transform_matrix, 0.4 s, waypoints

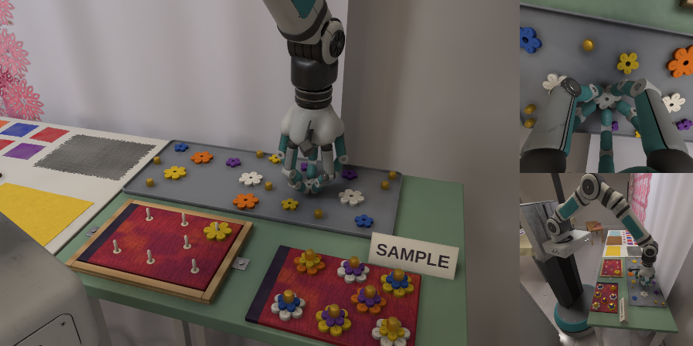R 657 41 29, 0 1 -100, 40 91 1, 30, tips 0 -22 145, 23 -8 146, 13 19 145, -14 19 146, -23 -8 145. Base. Camera 65 -366 491, 63 56 -53, 65 -76 -3
matrix: -0.915 0.404 0.002 0.657 0.404 0.915 0.008 0.041 0.002 0.008 -1.000 0.029; gripper: 0.030; thumb: 0.000 -0.022 0.145; index: 0.023 -0.008 0.146; middle: 0.013 0.019 0.145; ring: -0.014 0.019 0.146; little: -0.023 -0.008 0.145
base: 0.000 0.000 0.000

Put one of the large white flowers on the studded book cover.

matrix: -0.915 0.404 0.003 0.615 0.404 0.915 0.008 0.059 0.001 0.009 -1.000 0.064; gripper: 0.027; index: 0.019 -0.006 0.144; middle: 0.013 0.017 0.145; ring: -0.012 0.016 0.144; little: -0.021 -0.007 0.144
